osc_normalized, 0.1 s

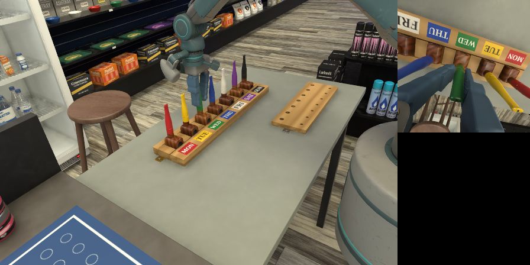R 658 146 103, -2 2 -100, -29 96 3, 19. Base. Camera -75 642 559, 69 -47 -55, -60 -80 -8

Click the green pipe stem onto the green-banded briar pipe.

[-0.001, -0.001, -0.007, 0.000, 0.000, 0.000, 0.32, 0.000, 0.000, 0.000]
